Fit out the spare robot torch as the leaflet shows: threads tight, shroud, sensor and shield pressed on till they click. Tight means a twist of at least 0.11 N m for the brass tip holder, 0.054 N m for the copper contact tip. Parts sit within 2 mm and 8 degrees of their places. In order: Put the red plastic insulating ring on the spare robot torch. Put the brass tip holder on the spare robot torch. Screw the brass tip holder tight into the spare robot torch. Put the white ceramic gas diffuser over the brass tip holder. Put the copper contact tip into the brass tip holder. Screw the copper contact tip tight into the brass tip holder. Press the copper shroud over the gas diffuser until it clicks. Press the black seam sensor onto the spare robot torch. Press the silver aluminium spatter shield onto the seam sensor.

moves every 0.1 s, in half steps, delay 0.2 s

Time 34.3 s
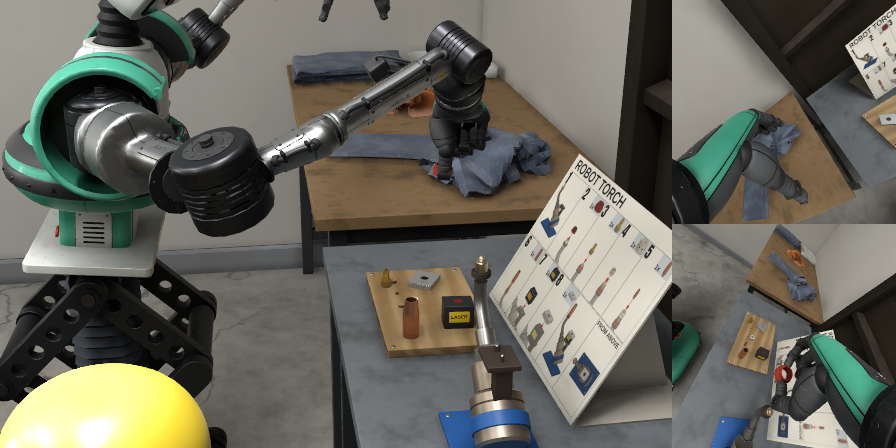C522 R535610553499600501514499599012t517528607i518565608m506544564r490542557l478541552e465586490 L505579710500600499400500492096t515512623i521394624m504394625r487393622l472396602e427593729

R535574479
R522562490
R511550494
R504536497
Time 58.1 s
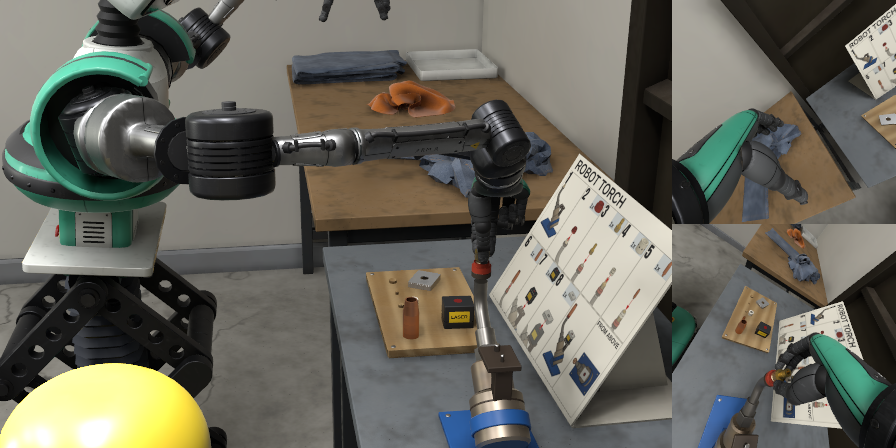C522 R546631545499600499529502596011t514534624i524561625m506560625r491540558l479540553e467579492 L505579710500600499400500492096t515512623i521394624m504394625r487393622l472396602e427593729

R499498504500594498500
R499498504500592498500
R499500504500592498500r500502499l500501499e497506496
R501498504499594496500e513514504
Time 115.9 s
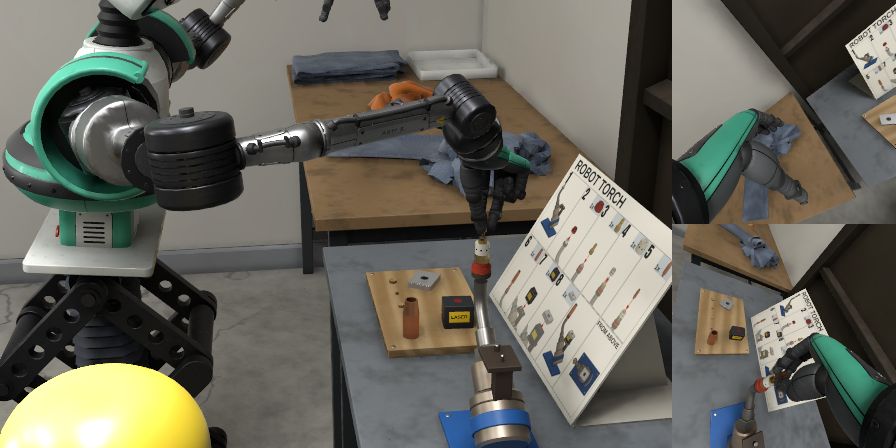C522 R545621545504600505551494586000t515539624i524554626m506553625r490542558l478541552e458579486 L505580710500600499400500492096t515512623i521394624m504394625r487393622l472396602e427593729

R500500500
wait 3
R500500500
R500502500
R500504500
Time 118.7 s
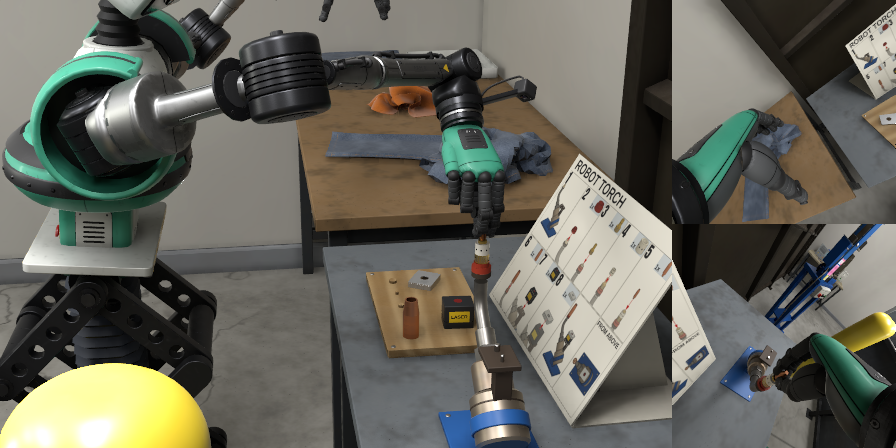C522 R545623546500600492517492402000t513539624i524553626m506554625r490543556l479541551e483564519 L505579710500600499400500492096t515512623i521394624m504394625r487393622l472396602e427593729

hold
R498500500t503507498l500501499
R498500500500500502500t503506498i499496498m500497499l500501500
Ri499496499r500499501l500500501
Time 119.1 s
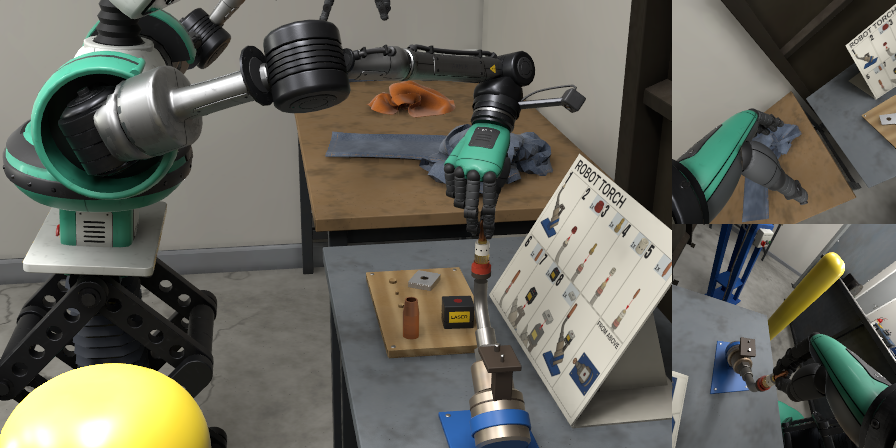C522 R546623546496600494458492410000t513540624i524553626m506554625r490543556l479541551e487564530 L505580710500600499400500492096t515512623i521394624m504394625r487393622l472396602e427593729

Rt502507498
Rt502507498l500499501
R500500500500498500500t502504499i499498499m500499499r500500502l501499501
R500500500500496500500t502498500i500503500m500504500r500498503l500500503
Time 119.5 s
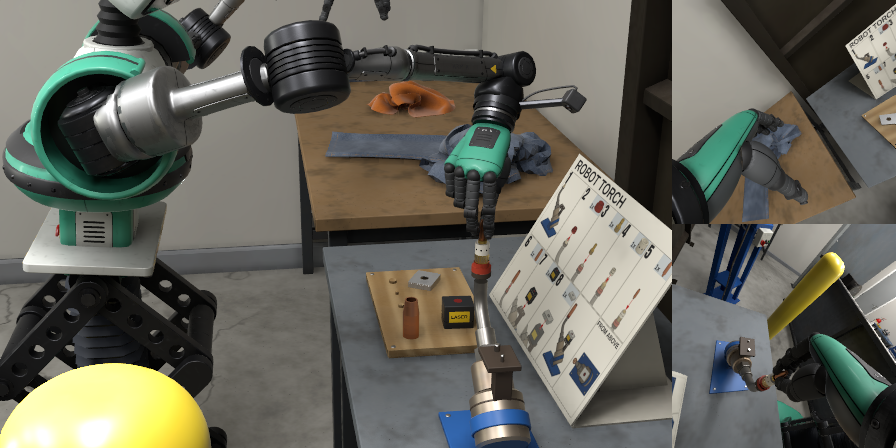C522 R545623546495600494458492410000t513539624i525553626m506554625r490542557l478542552e487564531 L505580710500600499400500492096t515512623i521394624m504394625r487393622l472396602e427593729

R498498500500494500500t502494500i499508499m501507500r500498506l500499504
R498498500500490500500t501493500i499508499m501507500r500499504
R498498500502458500500t500494500i500507499m500506500e483476475
R500498498502416500500i500503500m500502500r500500502l500500502
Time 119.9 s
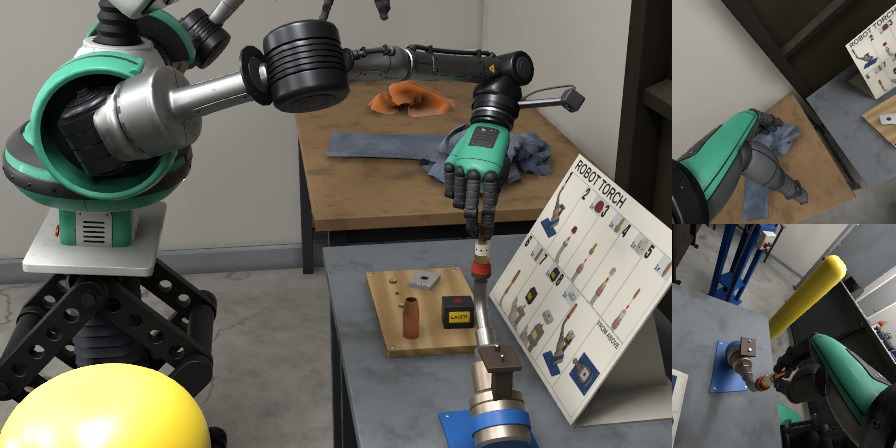C522 R545623546495600494461492408007t515536624i524558625m506559625r490540562l478540555e487564530 L505580710500600499400500492096t515512623i521394624m504394625r487393622l472396602e427593729

R497496496502388500500e451458422
R496496499502380500500r500500502
R496498499504380499500i500499500r500500502l501499502
R498498498504380501500e430522387
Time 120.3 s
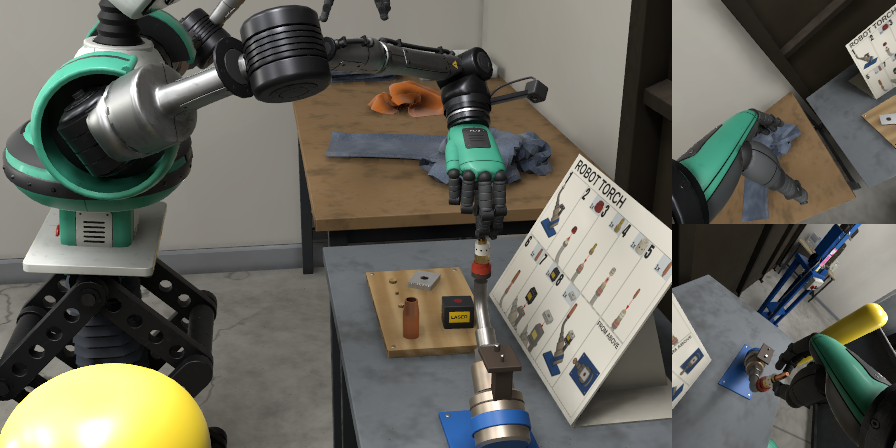C522 R545623546499600493518493402016t515532624i524563625m506562625r490540564l478540558e481558521 L505580710500600499400500492096t515512623i521394624m504394625r487393622l472396602e427593729

R498498498502380502500e427554384
R499498496502380502500
R499498494502382502500
R499498494502386502500
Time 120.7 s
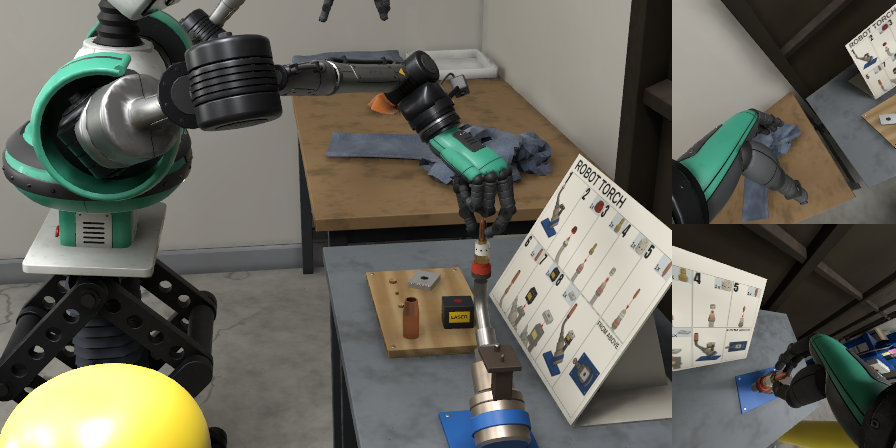C522 R545622546503600495585495448015t515531624i524562625m506562625r490540566l479539559e468561500 L505580710500600499400500492096t515512623i521394624m504394625r487393622l472396602e427593729

R501498496504394501500
R503498495504402501500e467528474
R503500495502406502500
R504500497502408502500
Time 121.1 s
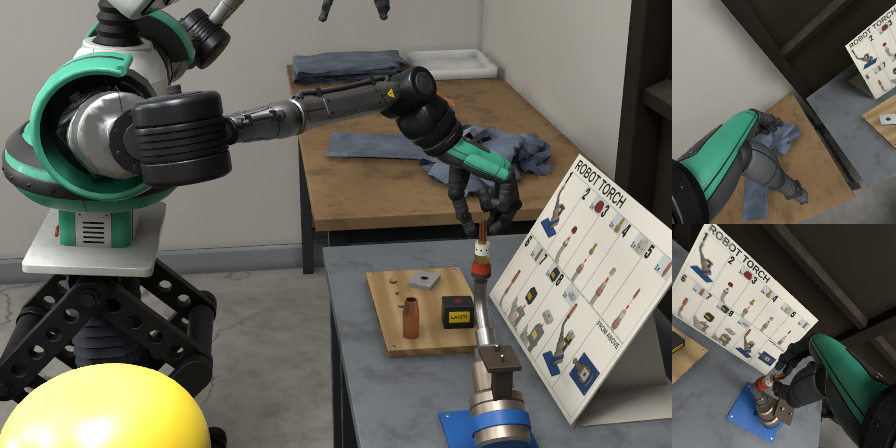C522 R545622546504600499597496523015t515531624i524562625m506562625r490540566l479539559e456572486 L505579710500600499400500492096t515512623i521394624m504394625r487393622l472396602e427593729

R504500497503408504500e526530507
R504498497501402504500e546538520 Le502502500
R504502497501392504500
R502500502501384504500
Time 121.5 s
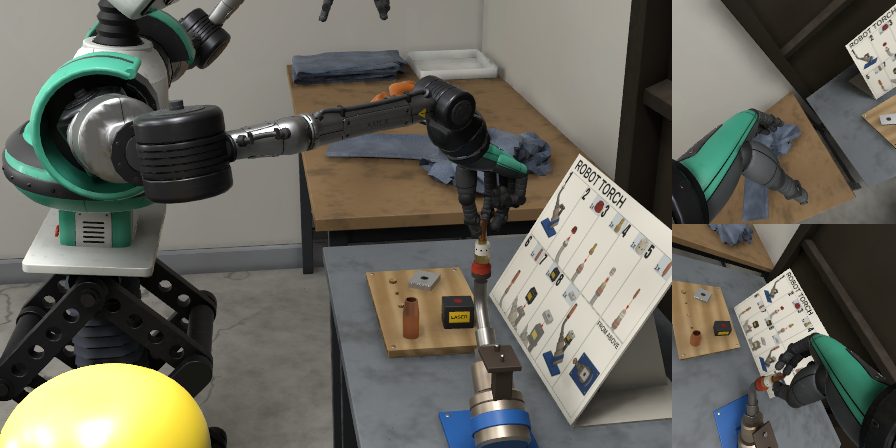C522 R545622545504600500564498577015t515531624i524562625m506562625r490540566l479539559e456576485 L505579710500600499400500492096t515512623i521394624m504394625r487393622l472396602e427593729

R500500502501380504500
R501500504501378504500
R501500504499378504500e595494614
R499500504499392504500
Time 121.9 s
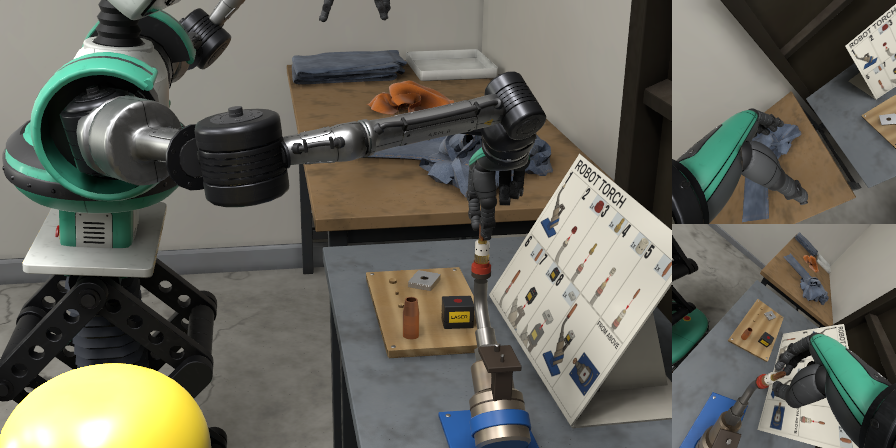C522 R546622545502600501489499599015t515531624i524562625m506562625r490540566l479539559e470581495 L505579710500600499400500492096t515512623i521394624m504394625r487393622l472396602e427593729

R499496504498422502500
R496498503498446502500
R498498500498458500500e521488549
R498500500498460500500e519474549
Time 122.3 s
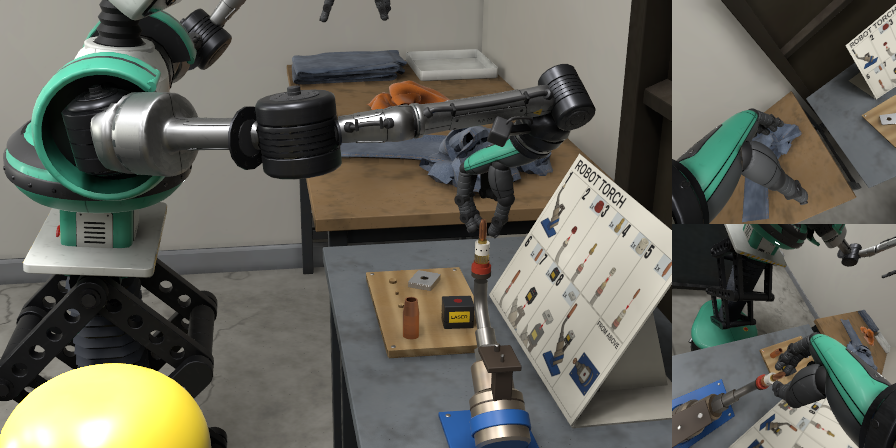C522 R546622546501600501431500572015t515531624i524562625m506562625r490540566l479539559e485580514 L505580711500600499400500492096t515512623i521394624m504394625r487393622l472396602e427593729

R498500502498460500500e516458554
R498498502498466500500e511460549
R500496500498482500500
hold
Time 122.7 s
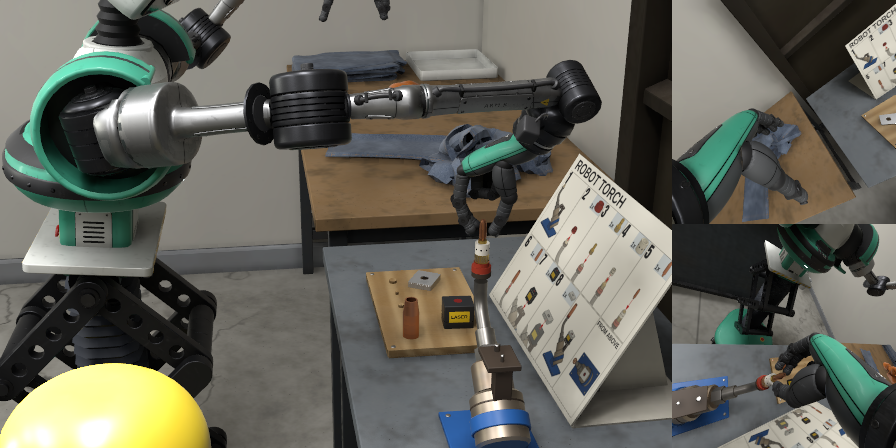C522 R545622546500600500413500549015t515531624i524562625m506562625r490540566l479539559e488576524 L505579710500600499400500492096t515512623i521394624m504394625r487393622l472396602e427593729

hold
hold
Rt500501500i500499500m500499500
Rt500504500i500496500m500496500
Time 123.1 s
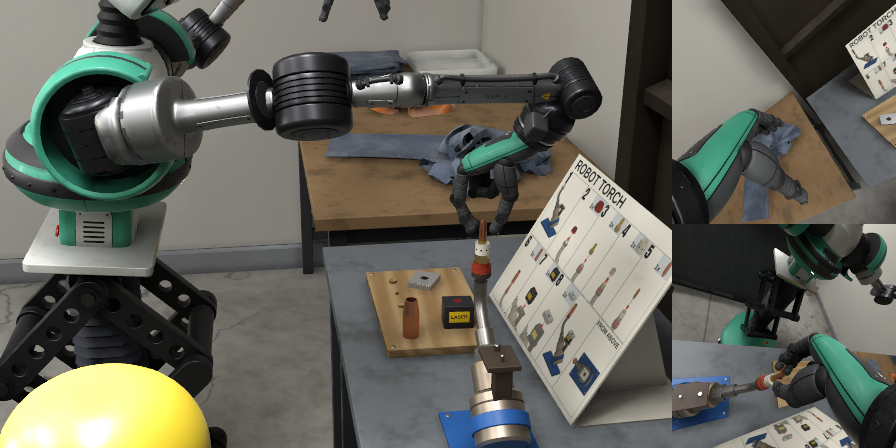C522 R546622546500600500411500545015t515531624i524562625m506562625r490540566l479539559e489573528 L505579710500600499400500492096t515512623i521394624m504394625r487393622l472396602e427593729

hold
Rt500504500i500496500m500496500
Rt500503500i500496500m500496500
Rt500503500i500496500m500496500
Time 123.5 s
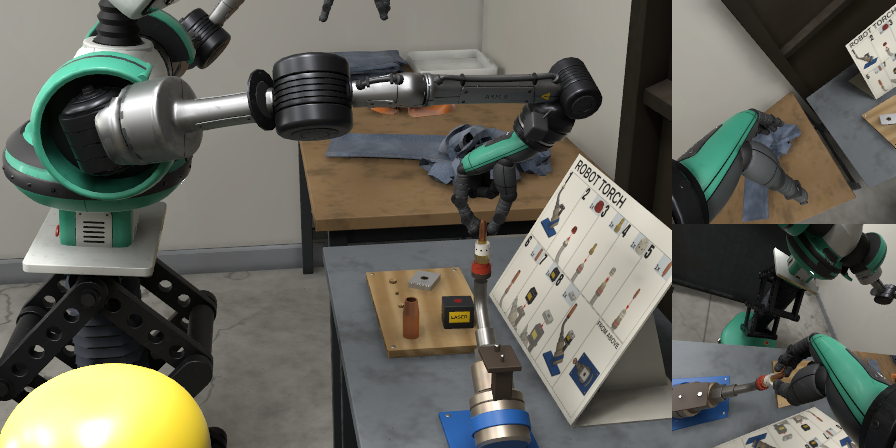C522 R546622546500600500411500545010t515534624i524559625m506559625r490540566l479539559e489573528 L505580710500600499400500492096t515512623i521394624m504394625r487393622l472396602e427593729

Rt500499500i500496500m500495500
Ri499500500m500495500
Rt501503499i499499499m500500499
Rt501507499i499497499m500500499r500500498l500500498
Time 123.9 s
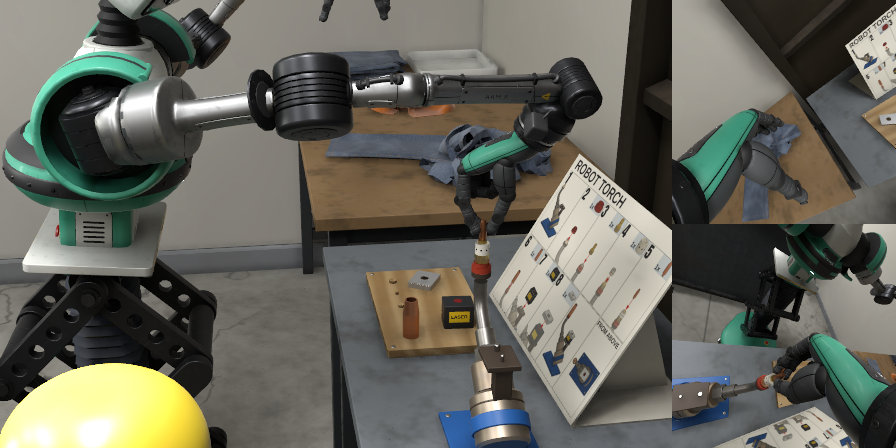C522 R546622546500600500411500545004t515535624i524555626m507553625r490540566l479539559e489573528 L505579710500600499400500492096t515512623i521394624m504394625r487393622l472396602e427593729

R502500500500504500500t501507498r500500497
R500502498500542500500m500499499l500500497e488504456
R500504498500588498500t500505499i499496499m499497499r500500497
R499502496500616498500t500505499m499498500r500500497l501501498e440502375
R499500496502622500500t502506499i499495498l501501498
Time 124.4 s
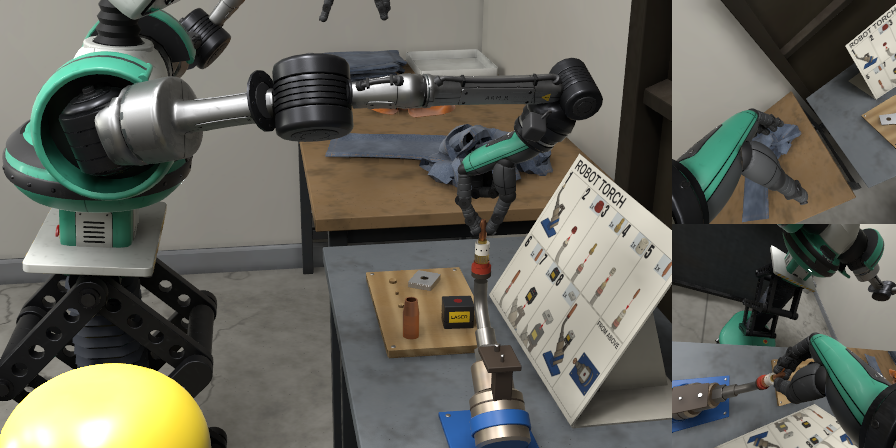C522 R546622546500600499416500554002t515537624i524555626m507553624r491540564l479539557e488573525 L505580711500600499400500492096t515512623i521394624m504394625r487393622l472396602e427593729

R500500498502624498500t503507498m500499499r500500497l500501498
R500500498500624498500t503507498i499495498m500498499l500500498e406490400
R500500500500622498500r499500497l500500498
R500500500502618498500r499501498l500501498
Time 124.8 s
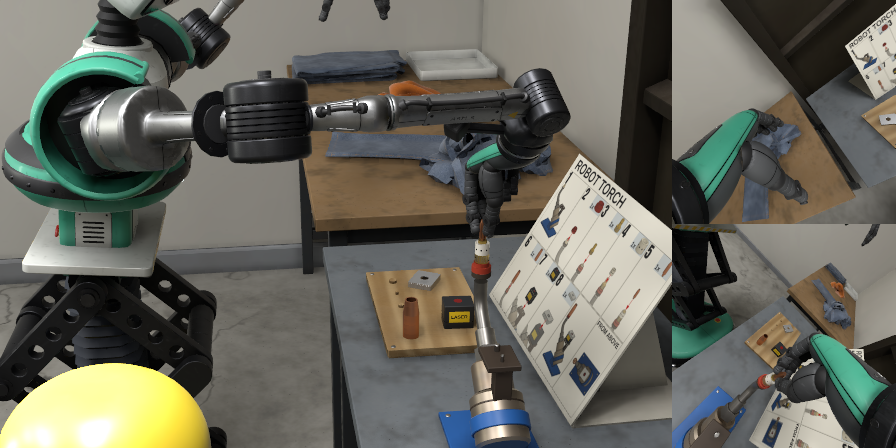C522 R546622545500600499482501598000t513539624i524555625m506552624r491540560l479540555e475573501 L505579710500600499400500492096t515512623i521394624m504394625r487393622l472396602e427593729

R500500502502608498500l500501498e433482458
R500500502502596498500
R500500502502590498500i498494498r500501499l500501499
R500500502500588498500e482500489
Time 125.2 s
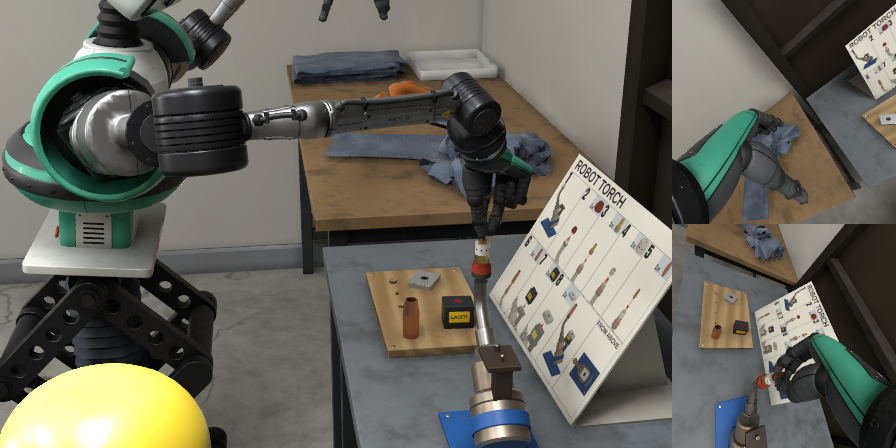C522 R545622545500600499559501581000t514538624i524555625m506551624r490541558l478541552e459570488 L505579710500600499400500492096t515512623i521394624m504394625r487393622l472396602e428593729

R500500502500590500500e501516496
R500500500500596500500t504507498r500501499e519522505
R500500502498608500500e539506521
R502500502498618500500
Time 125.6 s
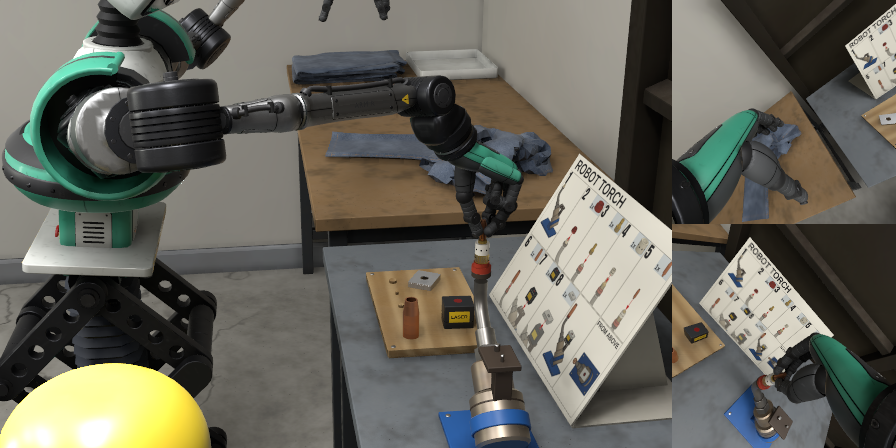C522 R545622545500600500595500532000t513538624i524554625m506551624r490542557l478542551e455570486 L505579710500600499400500492096t515512623i521394624m504394625r487393622l472396602e427593729

R502500502498624500500
R502500502498624500500e576460579
R500500502496624501500
R500500502496624503500e572466600
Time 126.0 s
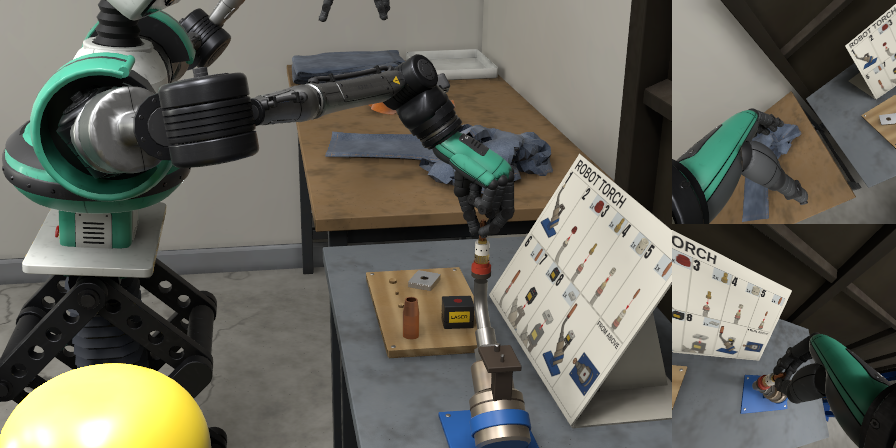C522 R545622545500600501594500466000t513538624i524554625m506551624r490542556l478542551e464568493 L505579710500600499400500492096t515512623i521394624m504394625r487393622l472396602e427593729

R502500502498624502500
R502498500498624502500
R500500500498624502500t505508498m501500500r500501499e552510590
R500500500498606502500e539506578
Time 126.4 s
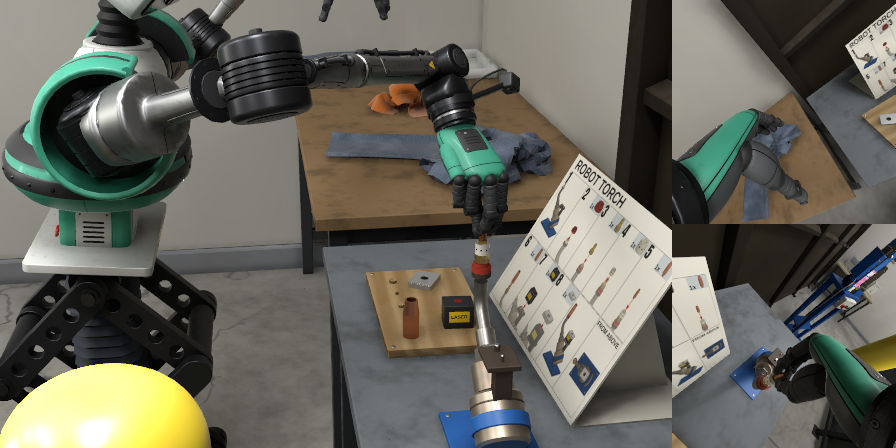C522 R545622546501600501527501404000t513538624i524554625m506551624r490542556l478542551e478562511 L505579710500600499400500492096t515512623i521394624m504394625r487393622l472396602e427593729

R500498502498562502500
R500500500
R500500498500504502500
hold
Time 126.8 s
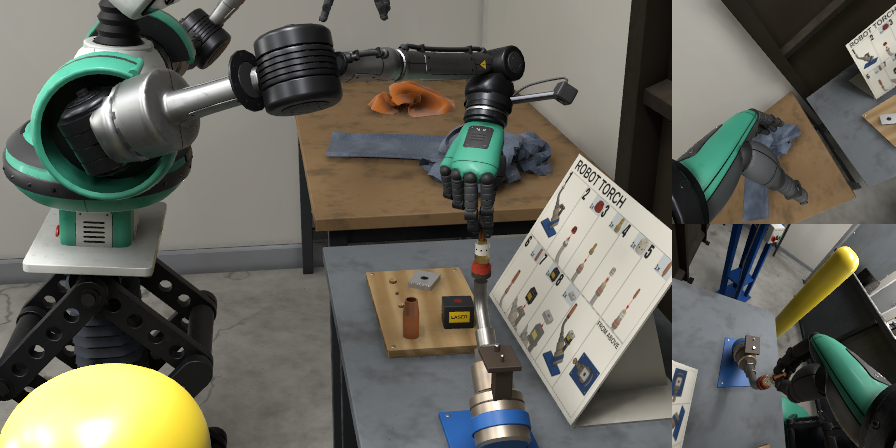C522 R545622546501600500460500409000t514538624i524554625m506552624r490543556l478542551e485564524 L505579711500600499400500492096t515512623i521394624m504394625r487393622l472396602e427593729

Rt505506498i499495498
R500500500500498502500t502503499i499498499
R500500498500496502500t500499500i500501500m500501500
R500498498500496502500t500499500i500501500
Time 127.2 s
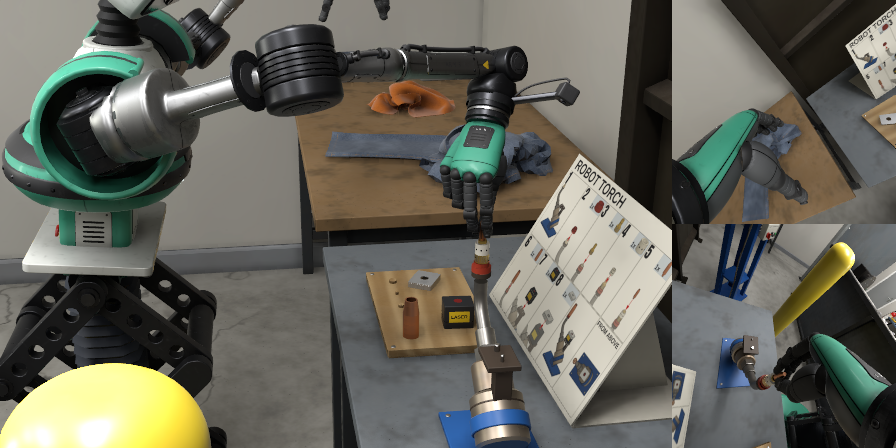C522 R545622546501600499458500409000t514538624i524554625m506552624r490543556l478542551e485564525 L505579711500600499400500492096t515512623i521394624m504394625r487393622l472396602e427593729

R500498498500492502500t500498500i500502500m500503500
R500500500502458502500t500498500i500502500m500504500
R500500500502416502500t501496500i500505500m500507500r500500501e469474453
R500498498500388502500t501496500i500505500m500510501r500499502l500500503
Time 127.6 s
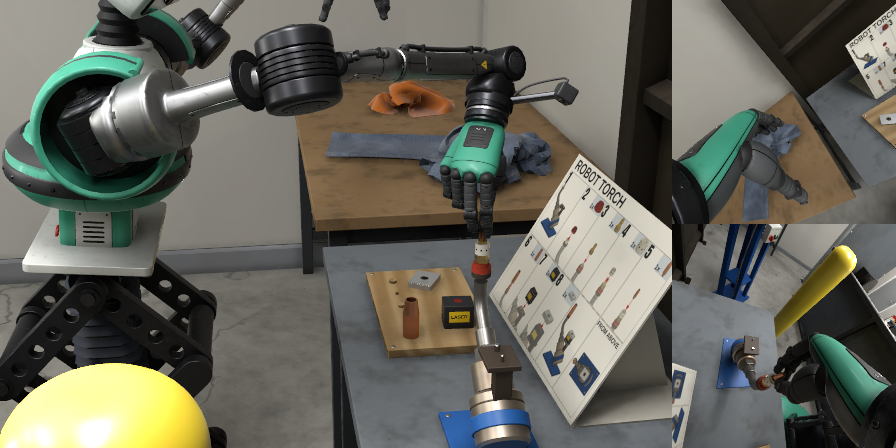C522 R545622546501600499461500408003t513536624i524556625m506552624r490543556l478542551e485564524 L505579710500600499400500492096t515512623i521394624m504394625r487393622l472396602e427593729

R498498498500380502500m500510501r500498506l501498505
R498500500500378502500t501499500m500504501r500499504l501498506e441500412
R498500500500378502500m500500501r500497504l500499503
R498500498500380500500r500498504l500500502e428520412
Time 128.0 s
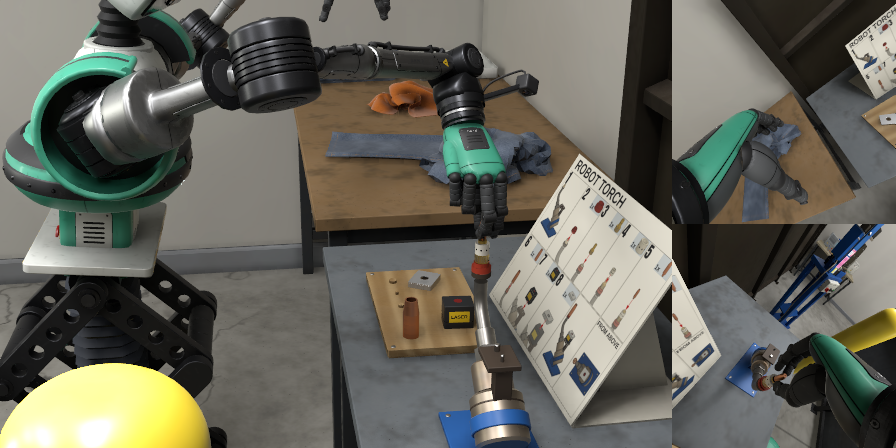C522 R545622545500600500528500404015t514532624i524561625m506562625r490542558l478541554e477560512 L505580710500600499400500492096t515512623i521394624m504394625r487393622l472396602e427593729

R500500498502380500500l500500502
R500500498502382500500
R499502496502384500500r500501501
R502500498502390500500r500501501l500499501e456538460
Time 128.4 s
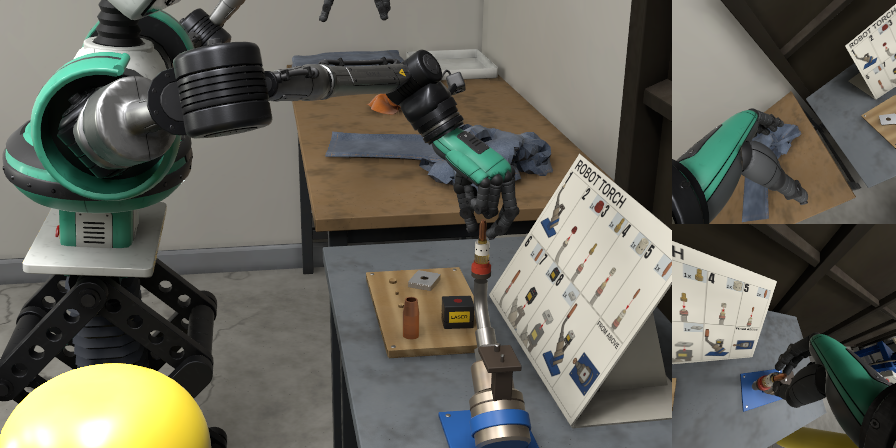C522 R545622546500600500590500457015t515532624i524562625m506562626r490539564l478540558e464564494 L505579710500600499400500492096t515512623i521394624m504394625r487393622l472396602e427593729

R504500497502396500500r500501501
R504500497502402502500r500500501
R502502498502402502500l501500500e512530500
R502500498502400502500e530538511 Le500500500
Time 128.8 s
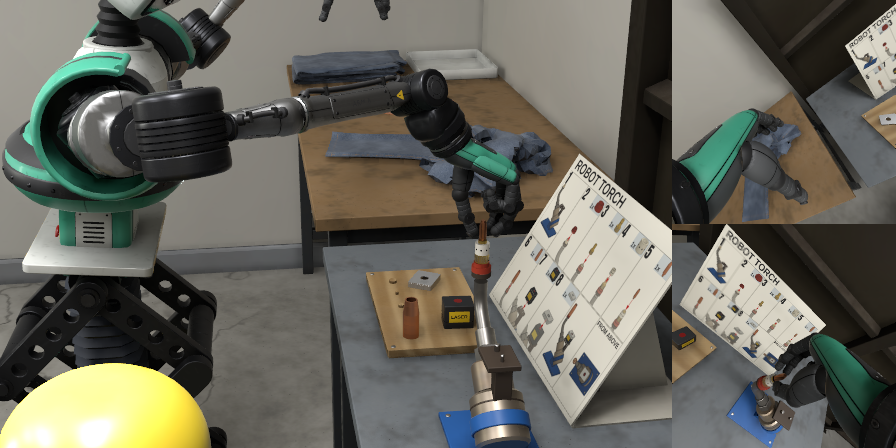C522 R545622546500600499594500533015t515532624i524562625m506562626r490540565l478539559e455572486 L505579710500600499400500492096t515512623i521394624m504394625r487393622l472396602e427593729

R502500498502394502500
R502502500503386504500
R500500502503380504500
R499500504503376504500
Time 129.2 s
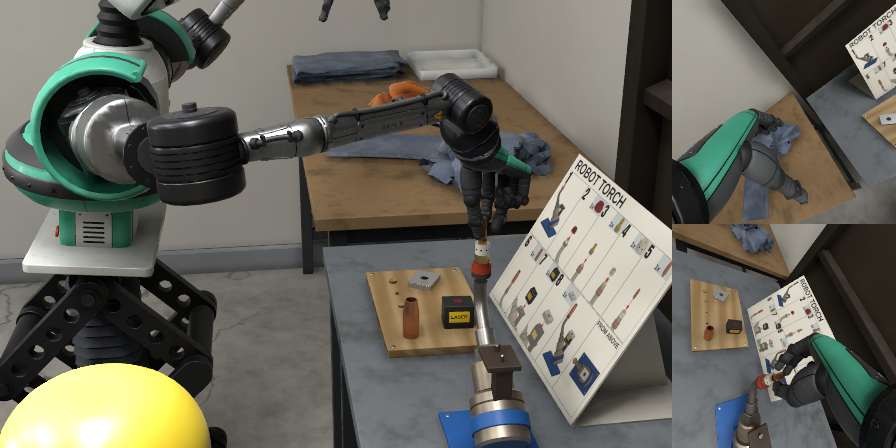C522 R546623545501600498551501586015t515532624i524562625m506562626r490540566l479539559e460578487 L505579710500600499400500492096t515512623i521394624m504394625r487393622l472396602e427593729

R499498504503376504500
R499500504501380504500e587498614
R499498504500404502500
R499498504500434502500
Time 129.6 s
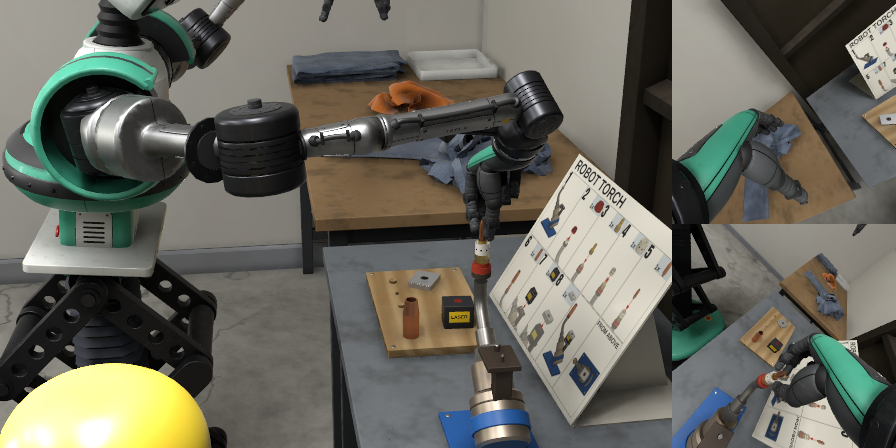C522 R546622545501600500470501595015t515532624i524562625m506562626r490540566l479539559e477580502 L505579710500600499400500492096t515512623i521394624m504394625r487393622l472396602e427593729

R496498503498454502500
R496500501498460502500e523492548
R498500500498462502500e516474550
R500500502498462502500e513460559
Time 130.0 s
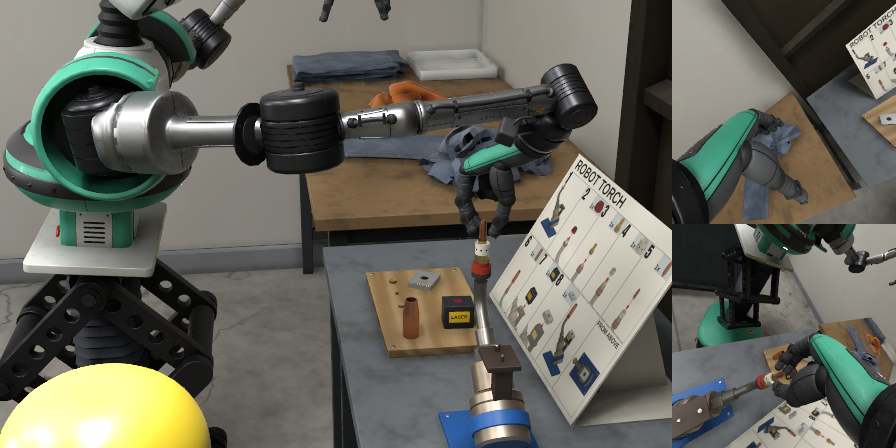C522 R546622546501600501426500567015t515532624i524562625m506562626r490540566l479539559e486580518 L505580710500600499400500492096t515512623i521394624m504394625r487393622l472396602e427593729

R500498502498472500500e509462547
R500496500500486498500
hold
hold
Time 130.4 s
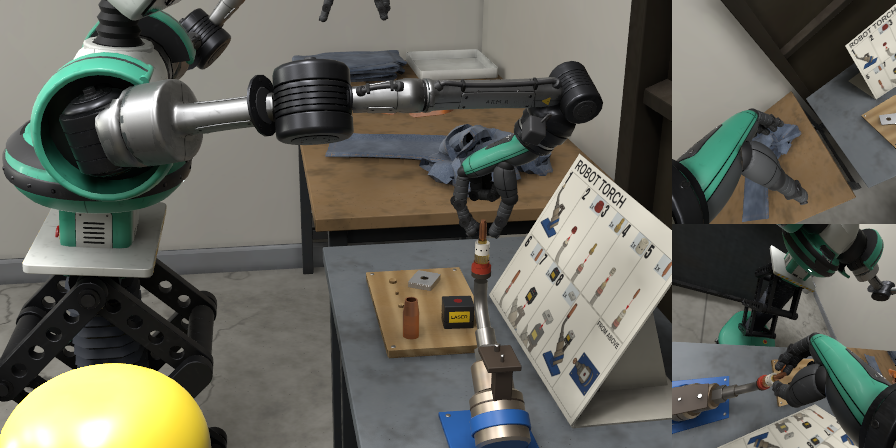C522 R546623546500600500412500547015t515532624i524562625m506562626r490540566l479539559e489574528 L505580710500600499400500492096t515512623i521394624m504394625r487393622l472396602e427593729

hold
Rt500503500i500497500m500496500
Rt500504500i500495500m500494500
Rt500504500i500495500m500494500
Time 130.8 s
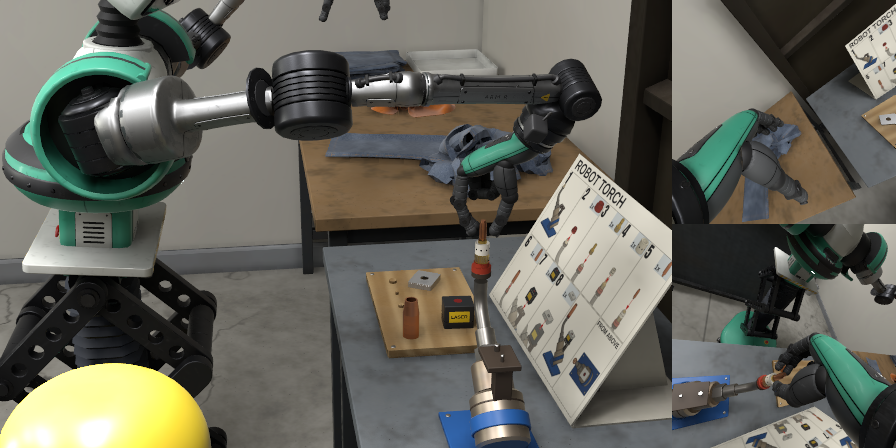C522 R546622545501600500411500545015t515532624i524562625m506562626r490540566l479539559e489573528 L505579710500600499400500492096t515512623i521394624m504394625r487393622l472396602e427593729

R500500500t500504500i500494500m500494500
Rt500504500i500495500m500494500
Rt500502500m500495500
Rt501503499i499498499m500499499
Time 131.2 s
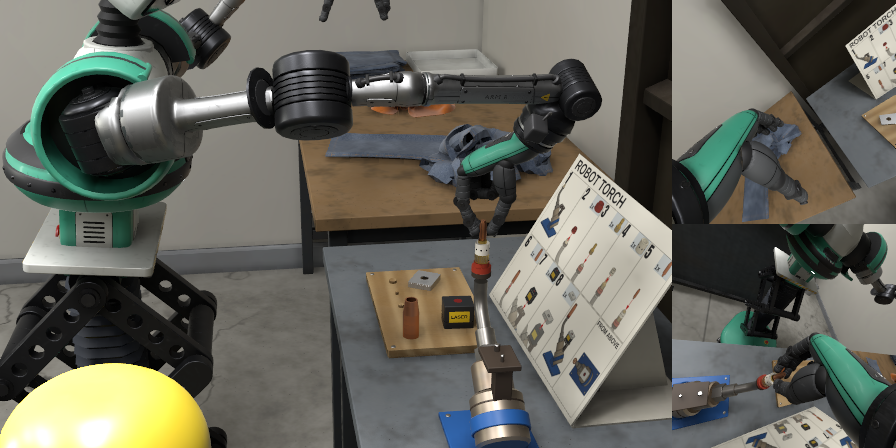C522 R546622546501600500411500545006t515536624i524557626m506556626r490540566l479539559e489573528 L505580710500600499400500492096t515512623i521394624m504394625r487393622l472396602e427593729

Rt501506498i498497498m500499498r500500497l500500497
R500500500500510500500t501508498i499496498m500497498
R500502498498552500500i499494498r500500497e483510444
R500500498498594500500r500500497l500500498
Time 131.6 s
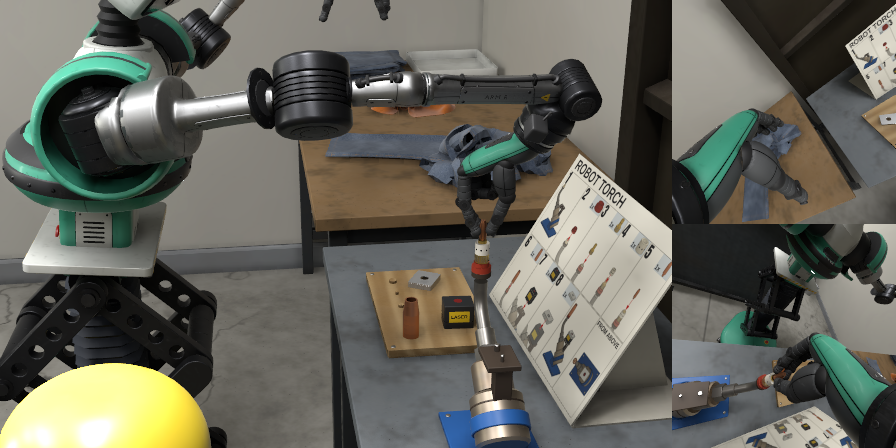C522 R546622546500600500411500546002t515537624i524555626m506553625r490540564l479539558e489573528 L505579710500600499400500492096t515512623i521394624m504394625r487393622l472396602e427593729

R499500496500618500500t501508498r500500497l500501498
R499500496500622500500i498494498r500500497l501501498
R500500498500624498500t502509497i498493498r500501497l501501498
R500500498500622498500l500501498
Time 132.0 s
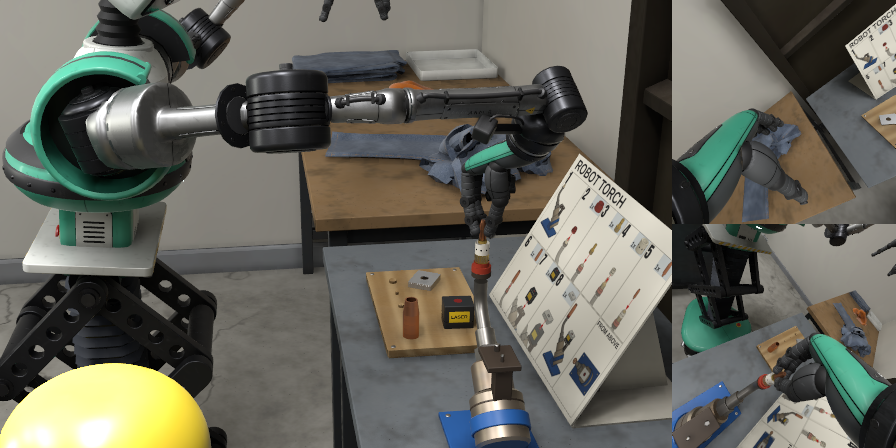C522 R546623545499600499456501590000t514538624i524554626m506551625r490540561l479540555e482573512 L505579710500600499400500492096t515512623i521394624m504394625r487393622l472396602e427593729

R500500500501620496500l500500498e409492419
R500500500502616498500r499501498l500500498
R500500500502608498500e433480460
R500500502500598498500
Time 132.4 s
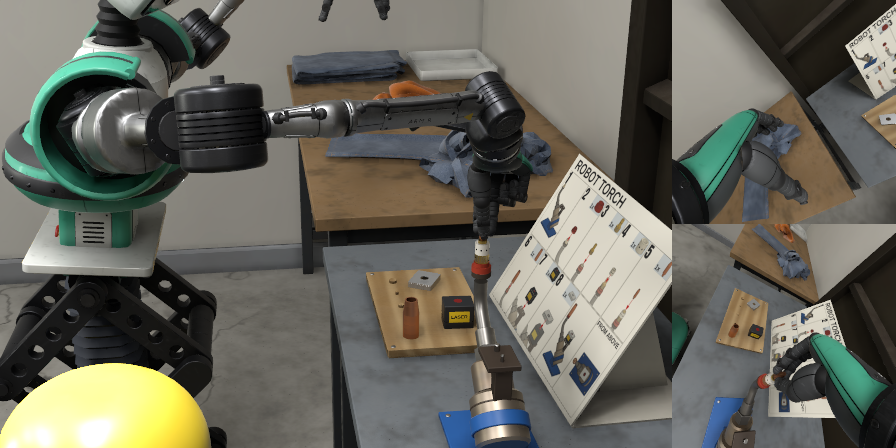C522 R546623545499600499537502593000t514538624i524554626m506551625r491541558l479541553e465572492 L505579710500600499400500492096t515512623i521394624m504394625r487393622l472396602e427593729

R500500502500592498500t503509497r500501499l500501499e471484487
R500500502500590500500e488504492
R500500502500592500500t502509497i498495498m499497498r500502499e506520497
R500500502498600500500e526520509
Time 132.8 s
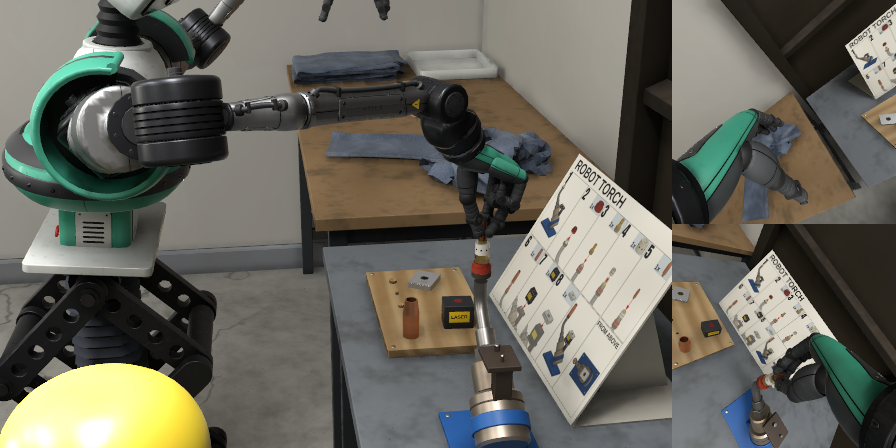C522 R545623545500600500587501549000t514538624i524553626m506551625r490542556l478541551e455568487 L505579710500600499400500492096t515512623i521394624m504394625r487393622l472396602e427593729

R500500502498612498500
R500500502498620498500
R502498502498624500500
R502500502496624501500e579462587
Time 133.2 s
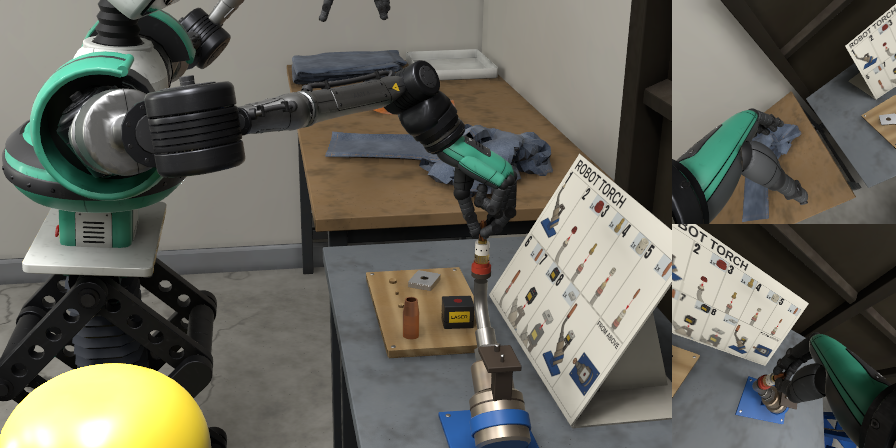C522 R545623545500600501598500481000t513538624i524554626m506551624r490543556l478542551e459570488 L505579710500600499400500492096t515512623i521394624m504394625r487393622l472396602e427593729

R502500502496624503500
R500498500496624503500e570472601
R500500500498624502500
R500498500496624501500
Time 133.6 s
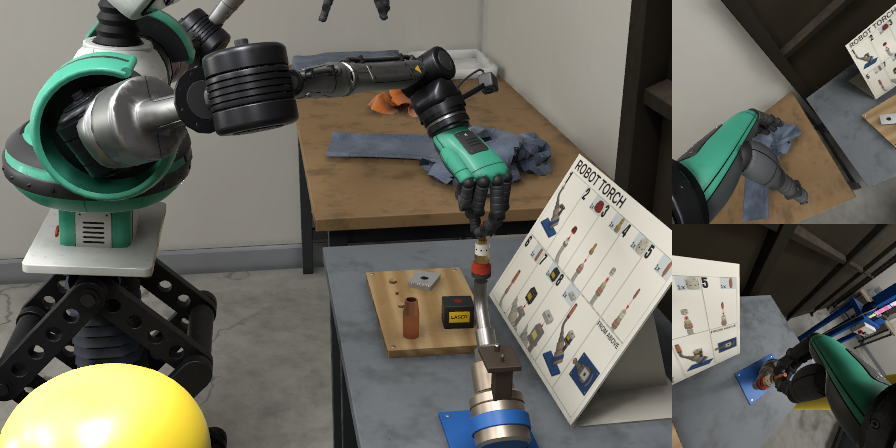C522 R545623546500600501550501413000t513538624i524553626m505551624r490543556l478542551e473564503 L505579710500600499400500492096t515512623i521394624m504394625r487393622l472396602e427593729

R500500500496624503500e548510591
R500500502498594502500
R500498502500548502500
hold
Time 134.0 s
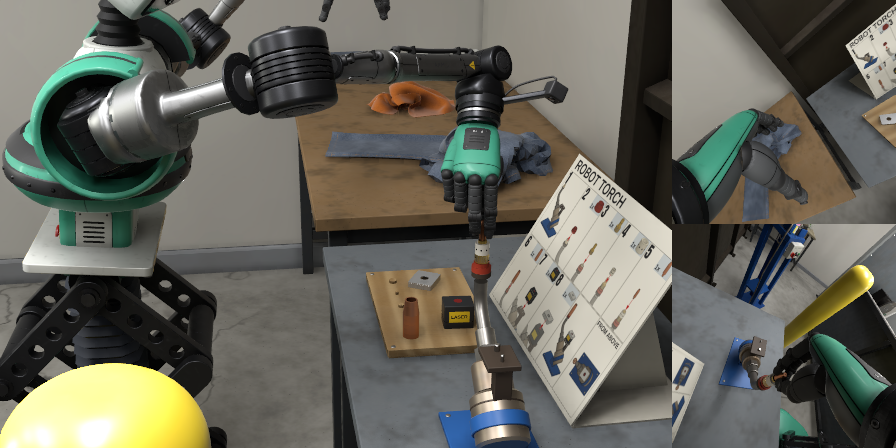C522 R545623546501600499469500405000t513538624i524553626m505551624r490543556l478542551e484564521 L505579711500600499400500492096t515512623i521394624m504394625r487393622l472396602e427593729

hold
hold
Rt503508498i499495498m500497499
R500498500500496502500t503504499i500498499m501501500r500499502l500499501
R498498498500494502500t503498500i500504500m501507501r500498506l501499503
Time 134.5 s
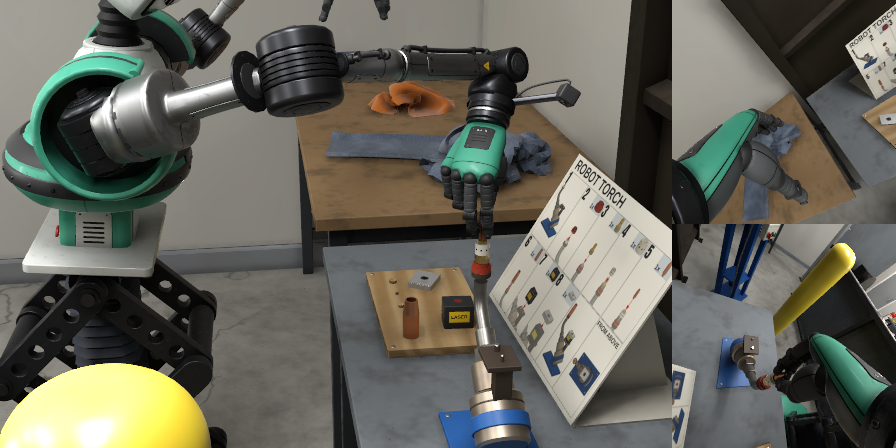C522 R545623546501600500458500409000t513538624i524554626m505551624r490543556l478542551e485564525 L505579710500600499400500492096t515512623i521394624m504394625r487393622l472396602e427593729

R500498498500486502500t502494500i501508500m501510500r500496507l501498508
R500498498501450504500t502494501m500510501r500498507l500498505e483482477
R500500500501410504500t501495500i500505500l500499502
R496500501502384502500t500498500r500501503l500500502e454474427
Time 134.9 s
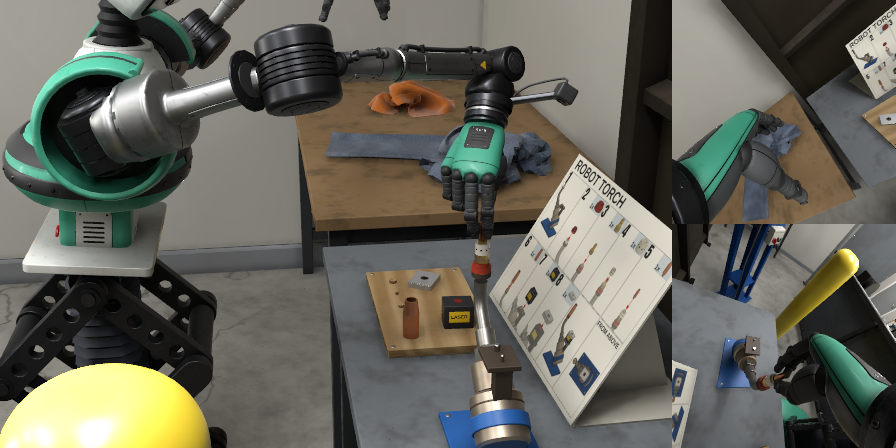C522 R546622545501600499466500406009t515534624i524559625m506559625r490540562l479540556e485564524 L505579710500600499400500492096t515512623i521394624m504394625r487393622l472396602e427593729

R496498501502380502500
R496498499502380500500
R498502498502380500500e432512409
R500502500502378502500
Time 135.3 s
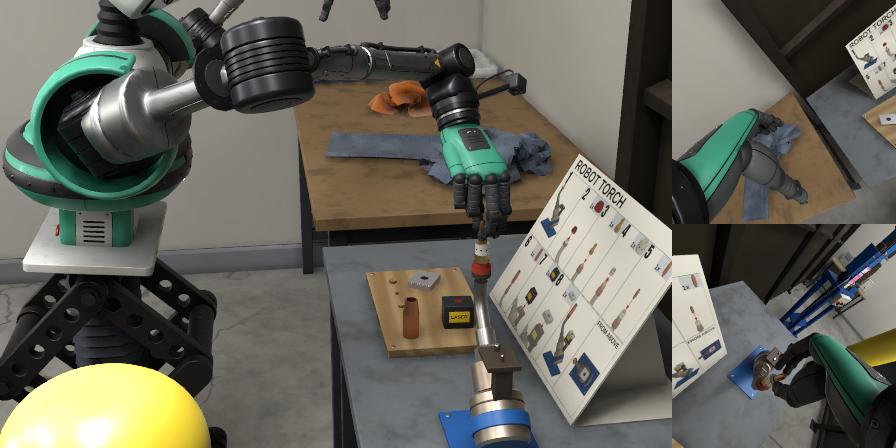C522 R545622546499600500542500409016t515531624i524562625m506562626r490540566l478539559e477559511 L505579710500600499400500492096t515512623i521394624m504394625r487393622l472396602e427593729

R502500500500380502500
R502500498502382500500e434546429
R499500496502384500500
R499500496504392499500
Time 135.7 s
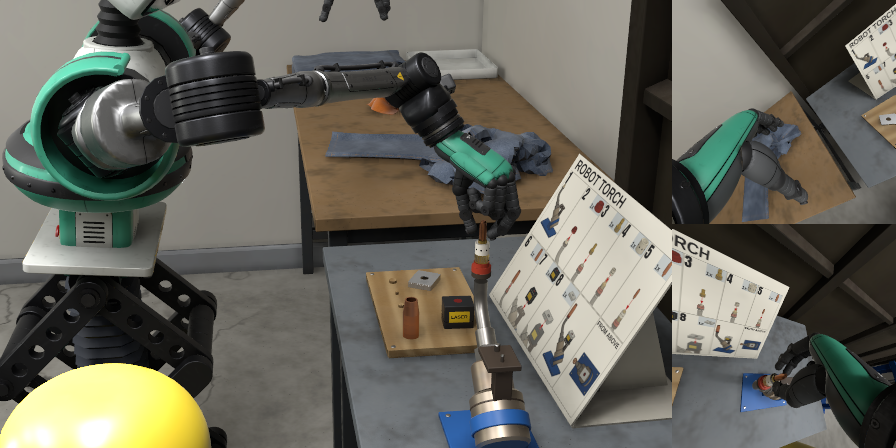C522 R545623546499600499596501471016t515531624i524562625m506562626r490540566l478539559e464564494 L505579710500600499400500492096t515512623i521394624m504394625r487393622l472396602e427593729

R501500496504398501500
R504500497504402501500
R504500499502402502500e521532504
R504500499502400502500e537540513
